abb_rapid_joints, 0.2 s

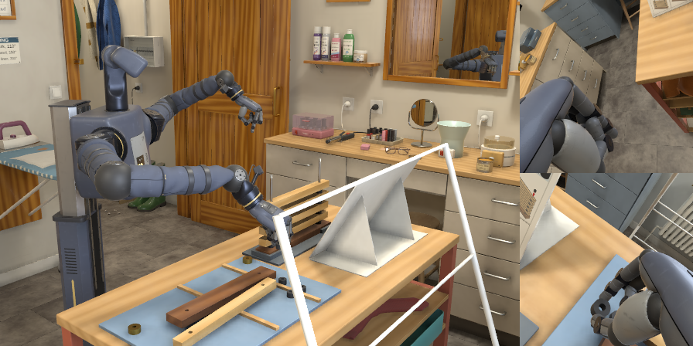R joints 93 62 -99 101 61 -55 73, 614 -301 103, 8 23 -97, 95 -31 1, 8, tips 14 30 124, 15 61 125, 6 44 66, -10 40 58, -21 40 53. L joints 72 97 -44 119 91 -77 23, 423 430 274, 3 0 -100, -100 3 -3, 0, tips 21 -44 80, 17 -47 124, 6 -44 74, -10 -40 66, -22 -39 60. Torso joints 677. Base. Camera 760 -1720 687, -14 96 -26, 99 14 0
T_ROB_R: MoveAbsJ [92.8,62.0,-98.8,101.3,60.5,-54.7,73.0], vmax, fine, tool0;
T_ROB_R: g_MoveTo 7.6;
T_ROB_R: Set_thumb [14.4,29.7,124.0];
T_ROB_R: Set_index [15.5,60.6,125.3];
T_ROB_R: Set_middle [6.4,43.9,66.1];
T_ROB_R: Set_ring [-9.6,39.9,58.3];
T_ROB_R: Set_little [-21.4,40.0,53.0];
T_ROB_L: MoveAbsJ [71.6,97.1,-44.0,118.6,91.0,-77.2,22.9], vmax, fine, tool0;
T_ROB_L: g_MoveTo 0.0;
T_ROB_L: Set_thumb [20.9,-44.3,80.4];
T_ROB_L: Set_index [17.3,-47.3,124.4];
T_ROB_L: Set_middle [6.1,-43.8,74.3];
T_ROB_L: Set_ring [-10.3,-40.3,66.3];
T_ROB_L: Set_little [-22.2,-39.1,59.6];
Set_torso [676.9];
Set_base [0.0,0.0,0.0];

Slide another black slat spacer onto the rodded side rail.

T_ROB_R: MoveAbsJ [97.5,62.7,-95.4,106.3,65.4,-61.9,70.8], vmax, fine, tool0;
T_ROB_R: g_MoveTo 0.0;
T_ROB_R: Set_thumb [17.0,44.3,120.2];
T_ROB_R: Set_index [17.7,46.0,120.5];
T_ROB_R: Set_middle [6.4,43.9,64.4];
T_ROB_R: Set_ring [-9.7,40.9,57.5];
T_ROB_R: Set_little [-21.3,40.8,52.1];
T_ROB_L: Set_thumb [20.9,-43.8,80.3];
T_ROB_L: Set_index [16.5,-48.5,124.8];
T_ROB_L: Set_middle [6.3,-43.1,74.9];
T_ROB_L: Set_ring [-10.3,-40.4,66.2];
